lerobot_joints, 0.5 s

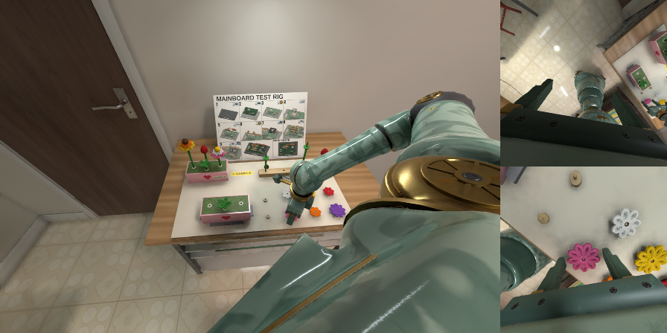R joints 80 84 -124 127 71 -63 50, 252 -377 28, 0 0 -100, 40 -92 0, 69. L joints 137 36 -110 94 -95 115 -165, 454 190 445, 0 0 -100, 0 -100 0, 110. Torso joints 370. Base. Camera 115 -53 607, 52 -45 -73, -65 -76 0
{"right_j1.pos": 80.3, "right_j2.pos": 83.6, "right_j3.pos": -124.0, "right_j4.pos": 127.1, "right_j5.pos": 70.8, "right_j6.pos": -63.4, "right_j7.pos": 49.5, "right_grip.pos": 63, "left_j1.pos": 136.8, "left_j2.pos": 36.2, "left_j3.pos": -110.4, "left_j4.pos": 94.2, "left_j5.pos": -95.3, "left_j6.pos": 114.8, "left_j7.pos": -165.0, "left_grip.pos": 100, "t1.pos": 370.0, "forward.pos": 0.0, "left.pos": 0.0, "turn_left.pos": 0.0}

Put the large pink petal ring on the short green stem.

{"right_j1.pos": 80.5, "right_j2.pos": 83.5, "right_j3.pos": -123.9, "right_j4.pos": 127.1, "right_j5.pos": 71.0, "right_j6.pos": -63.6, "right_j7.pos": 49.6, "right_grip.pos": 44, "left_j1.pos": 136.8, "left_j2.pos": 36.2, "left_j3.pos": -110.4, "left_j4.pos": 94.2, "left_j5.pos": -95.3, "left_j6.pos": 114.8, "left_j7.pos": -165.0, "left_grip.pos": 100, "t1.pos": 370.0, "forward.pos": 0.1, "left.pos": 0.0, "turn_left.pos": 0.0}
